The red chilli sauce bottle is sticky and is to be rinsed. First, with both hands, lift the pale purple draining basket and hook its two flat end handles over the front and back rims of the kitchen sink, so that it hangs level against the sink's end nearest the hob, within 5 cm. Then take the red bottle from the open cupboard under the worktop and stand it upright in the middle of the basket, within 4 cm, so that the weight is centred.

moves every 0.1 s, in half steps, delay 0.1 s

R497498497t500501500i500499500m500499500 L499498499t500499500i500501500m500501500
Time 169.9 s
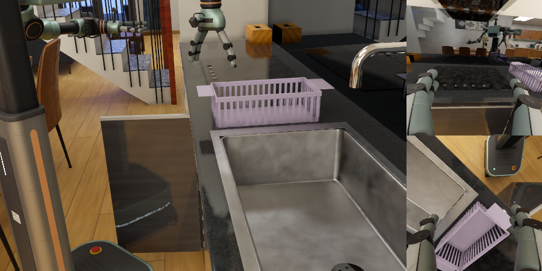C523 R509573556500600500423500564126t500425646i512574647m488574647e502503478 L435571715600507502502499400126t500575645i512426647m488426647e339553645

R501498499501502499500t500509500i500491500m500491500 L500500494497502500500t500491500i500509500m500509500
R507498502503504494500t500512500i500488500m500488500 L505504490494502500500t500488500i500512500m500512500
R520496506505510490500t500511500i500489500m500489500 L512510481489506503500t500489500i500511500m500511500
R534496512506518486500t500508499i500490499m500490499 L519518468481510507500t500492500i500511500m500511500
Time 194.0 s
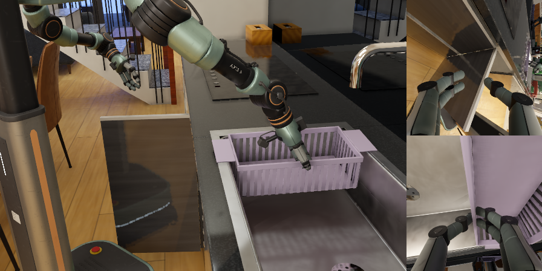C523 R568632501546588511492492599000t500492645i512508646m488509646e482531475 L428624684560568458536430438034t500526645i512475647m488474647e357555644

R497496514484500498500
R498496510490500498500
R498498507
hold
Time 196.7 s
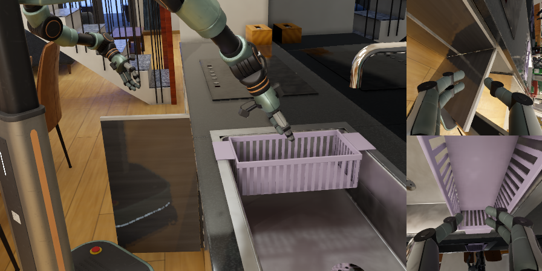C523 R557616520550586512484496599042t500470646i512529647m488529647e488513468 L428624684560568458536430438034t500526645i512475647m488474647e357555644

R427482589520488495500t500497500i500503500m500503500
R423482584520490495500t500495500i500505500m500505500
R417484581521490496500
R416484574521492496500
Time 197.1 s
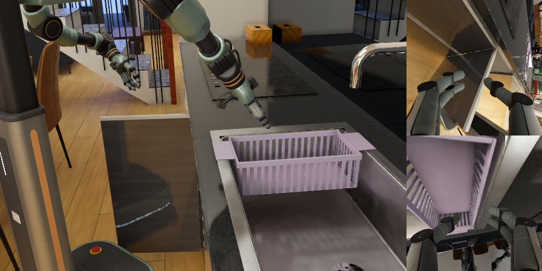C523 R541612539551581527477482596051t500465646i512534647m488533647e484516466 L428624684560568458536430438034t500526645i512475647m488474647e357555644

R410484571521494496500
R405482565520494498500
R401480561521494499500
R401480555520496501500
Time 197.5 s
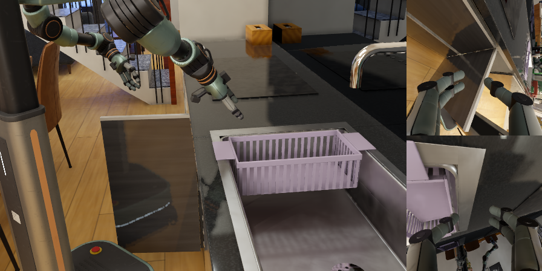C523 R523609554551575541472469591054t500464646i512535647m488535647e469527464 L428624684560568458536430438034t500526645i512475647m488474647e357555644

R397478554518500502500
R397474548517500503500
R398472541517502506500
R400474534517502509500
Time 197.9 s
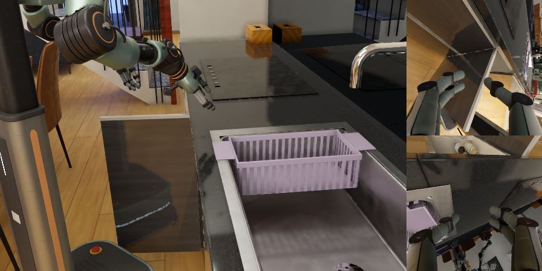C523 R502604565550570551472457586054t500464646i512535647m488535647e444538466 L428624684560568458536430438034t500526645i512475647m488474647e357555644

R406474529517502509500
R417474520513504507500
R430474514511504506500
R453480509508504506500
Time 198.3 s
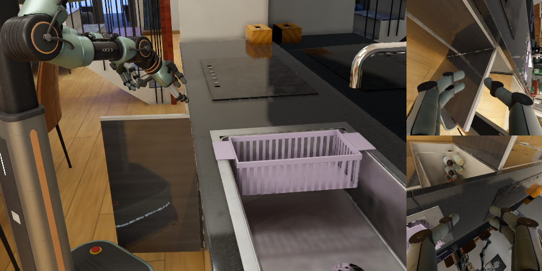C523 R483599570548568556478448582054t500464646i512535647m488535647e413540474 L428624684560568458536430438034t500526645i512475647m488474647e357555644

R473486504506502503500
R490492501
R499498499501500501500
R500500497
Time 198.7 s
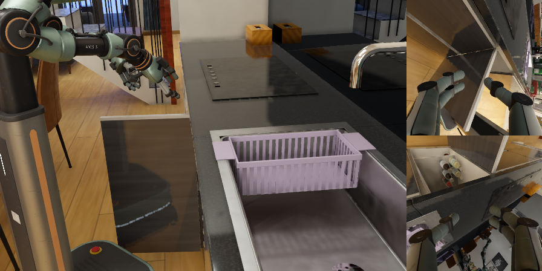C523 R478596572548566557480445581054t500464646i512535647m488535647e400537479 L428624684560568458536430438034t500526645i512475647m488474647e357555644

hold
hold
hold
R500500497
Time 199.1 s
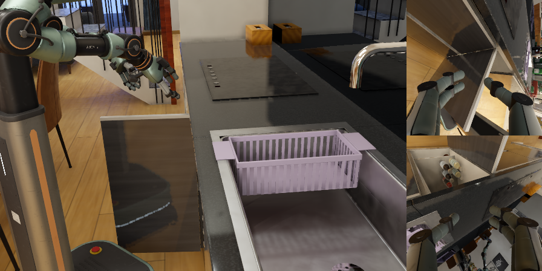C523 R478596571548567557480445581054t500464646i512535647m488535647e401537479 L428624684560568458536430438034t500526645i512475647m488474647e357555644

hold
hold
R500500497
hold
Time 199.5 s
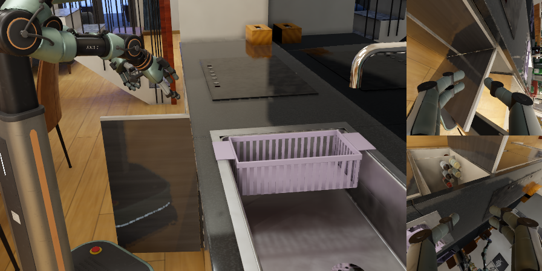C523 R478596571548567557480445581054t500464646i512535647m488535647e401537479 L428624684560568458536430438034t500526645i512475647m488474647e357555644

hold
R499500499 L499500499
R499506499e500508500 L499506499e500508500
R499516499e500518500 L500514497e500518500
R501524499e501526499 L500522497e500528500
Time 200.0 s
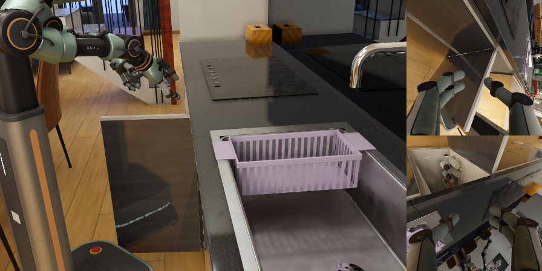C523 R478597571548567557480445581054t500464646i512535647m488535647e401537479 L428624684560568458536430438034t500526645i512475647m488474647e357555644

R501530499e501532499 L500530497e500534500
R499538499e500538500 L500538500e501538501
R499546499e499542501 L500546500e503540503
R499552499e501544501 L499552499e506540503
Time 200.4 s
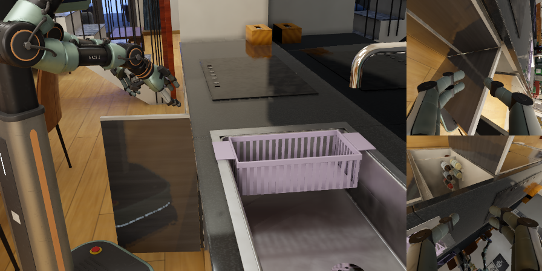C523 R478604571548567557480445581054t500464646i512535647m488535647e401544479 L428631684560568458536430438034t500526645i512475647m488474647e357562644

R499548499e501544501 L499546499e503542500
R499542499e500542500 L501542499e500542500
R500540497e500542500 L499540499e500542500
R500538497e501540499 L499538499e499542499
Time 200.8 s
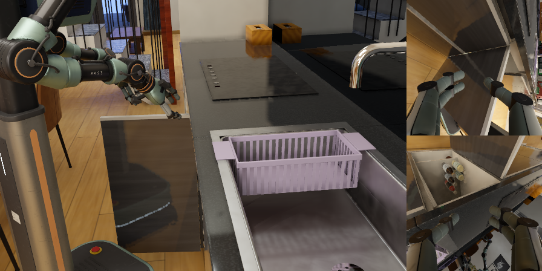C523 R478614571548567557480445581054t500464646i512535647m488535647e401553479 L428641684560568458536430438034t500526645i512475647m488474647e358570644

R499540499e501542499 L499538499e499542499
R499540499e500542500 L500538497e499544499
R499542499e500542500 L500540497e500542500
R499540499e500542500 L500540500e500542500
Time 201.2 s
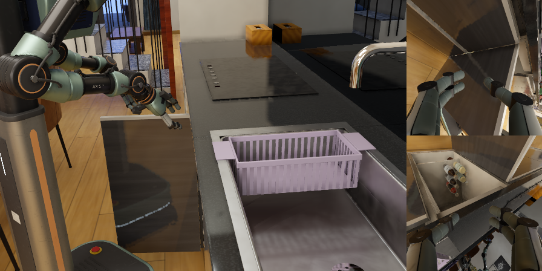C523 R478623571548567557480445581054t500464646i512535647m488535647e402562479 L428650684560568458536430438034t500526645i512475647m488474647e358579644

R499540499e500542500 L500542500e501542501
R500542497e500544500 L499542499e500544500
R500544497e501544499 L499542499e500544500
R499540499e500542500 L499538499e499544499
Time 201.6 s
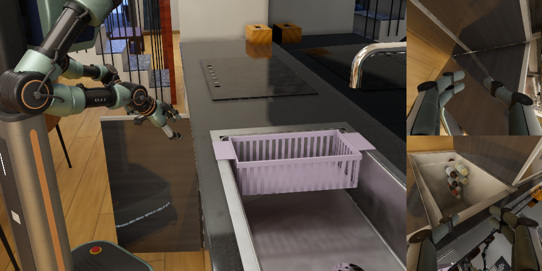C523 R478632571548567557480445581054t500464646i512535647m488535647e401571479 L428659684560568458536430438034t500526645i512475647m488474647e358588644

R499540499e500542500 L499538499e499544499
R499542499e500542500 L499542499e500542500
R499540499e500542500 L500540500e500542500
R500542500e500544500 L501542499e500544500
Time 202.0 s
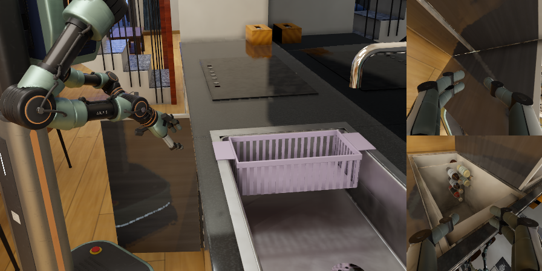C523 R478641571548567557480445581054t500464646i512535647m488535647e401580479 L428668684560568458536430438034t500526645i512475647m488474647e358597644

R501542499e501544499 L501540499e500544500
R500544497e501544499 L500544497e500544500
R499540499e500542500 L499540499e500542500
R499540499e500542500 L499540499e499544499
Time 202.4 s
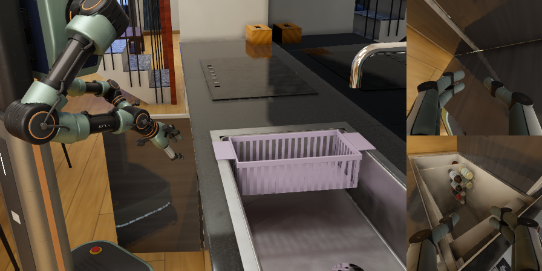C523 R478650571548567557480445581054t500464646i512535647m488535647e402589479 L428677684560568458536430438034t500526645i512475647m488474647e358606644

R499542499e500544500 L499540499e500544500
R499540499e500542500 L500540500e500542500
R499544499e500544500 L499542499e500544500
R500540500e500542500 L500540500e499544499
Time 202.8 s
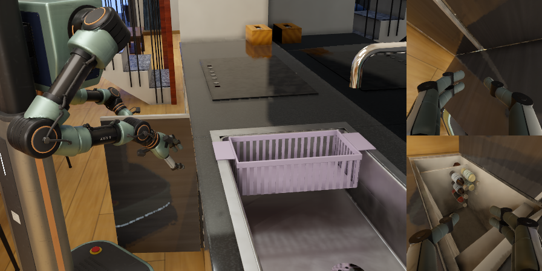C523 R478659571548567557480445581054t500464646i512535647m488535647e401598479 L428686684560568458536430438034t500526645i512475647m488474647e358615644

R500542500e500544500 L499540499e499544499
R499536499e500540497 L499536499e499542499
R500532497e500540497 L499532499e494544497
R500522497e500532497 L500522500e494538497
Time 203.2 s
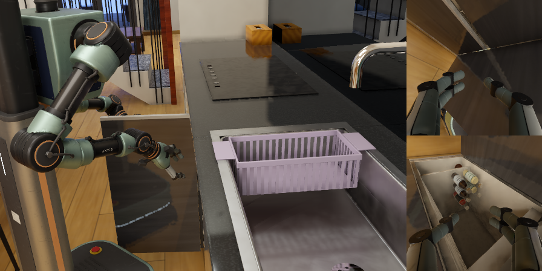C523 R478668571548567557480445581054t500464646i512535647m488535647e401607479 L428695684560568458536430438034t500526645i512475647m488474647e358624644

R499514499e499520499 L500514497e497524497
R499508499 Le499510499
hold
hold
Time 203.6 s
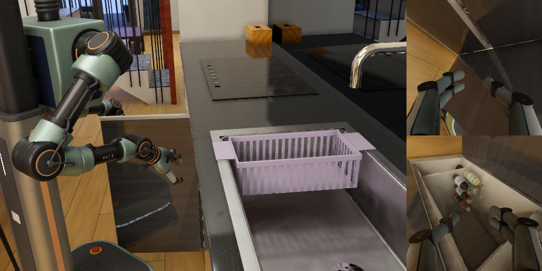C523 R478671571548567557480445581054t500464646i512535647m488535647e401612479 L428698684560568458536430438034t500526645i512475647m488474647e357630644

L500500500
hold
hold
R499506499 L499504499
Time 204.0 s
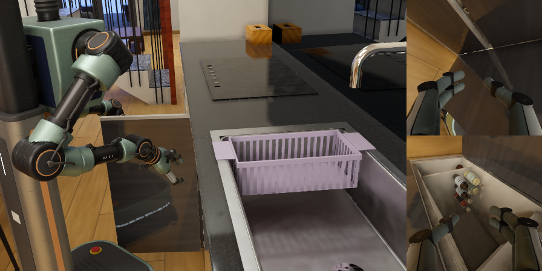C523 R478671571548567557480445581054t500464646i512535647m488535647e401612479 L428699684560568458536430438034t500526645i512475647m488474647e357630644

R499516499e500516500 L499516499e500518500
R500528500e501532499 L499528499e499534499
R500540500e501542499 L499542499e500544500
R500550500e501544501 L500550500e506540503
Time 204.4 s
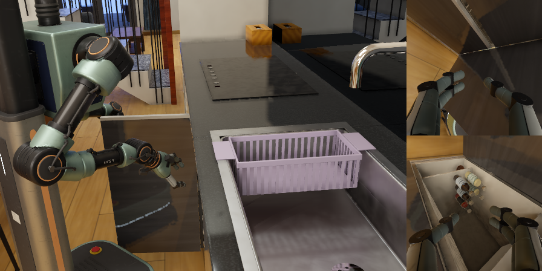C523 R478676571548567557480445581054t500464646i512535647m488535647e401615479 L428703684560568458536430438034t500526645i512475647m488474647e357633644

R499552499e501544501 L501550499e506540503
R500544497e500542500 L501542499e501542501
R500542497e501542499 L499540499e500544500
R499540499e500542500 L499540499e500542500
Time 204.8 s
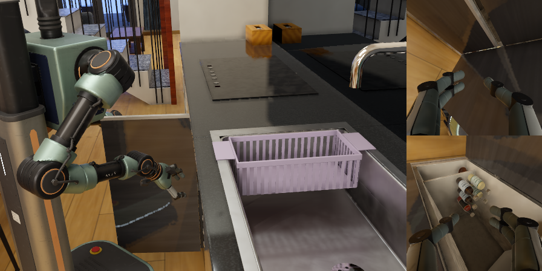C523 R478687571548567557480445581054t500464646i512535647m488535647e401625479 L428714684560568458536430438034t500526645i512475647m488474647e358641644

R499542499e500542500 L499542499e500542500
R500540500e500542500 L500540500e500544500
R500538500e500542500 L500538500e499542499
R500540500e500542500 L500540500e500542500
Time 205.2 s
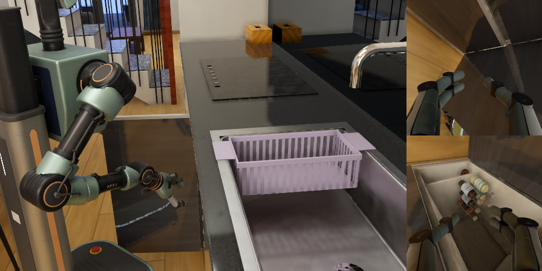C523 R478695571548567557480445581054t500464646i512535647m488535647e402633479 L428722684560568458536430438034t500526645i512475647m488474647e358650644

R499542499e500542500 L499540499e500544500
R499542499e500542500 L500542500e500544500
R499540499e500542500 L500540500e499544499
R500540500e501544499 L500540500e499544499
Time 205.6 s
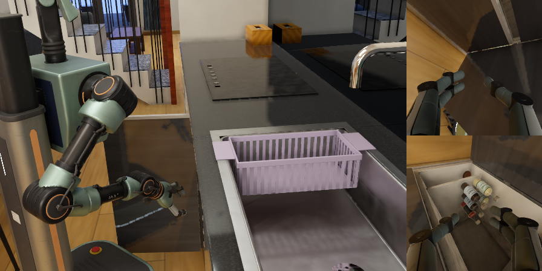C523 R478704571548567557480445581054t500464646i512535647m488535647e401642479 L428732684560568458536430438034t500526645i512475647m488474647e358659644

R500534500e500540497 L500532497e494546497
R500522497e500532497 L499520499e493538496
R500510497 L499508499
hold
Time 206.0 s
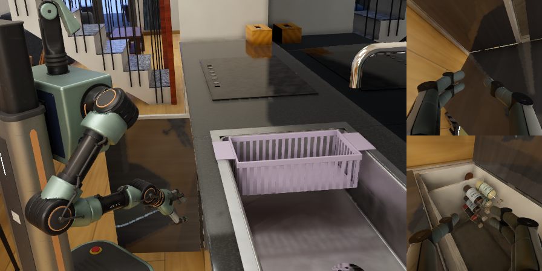C523 R478710571548567557480445581054t500464646i512535647m488535647e401651479 L428738684560568458536430438034t500526645i512475647m488474647e357668644

hold
hold
hold
R507500507
R519502517500502497500
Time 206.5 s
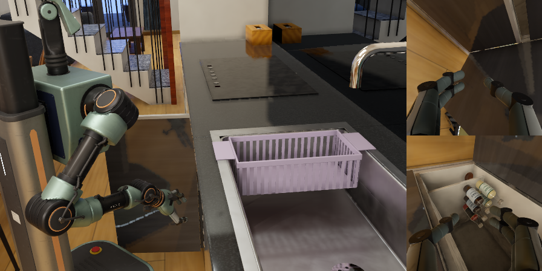C523 R478710571548567557480445581054t500464646i512535647m488535647e402651478 L428738684560568458536430438034t500526645i512475647m488474647e357669644

R540504534499506496500
R560504548496508496500
R575502559494508494500
R585502560493510493500
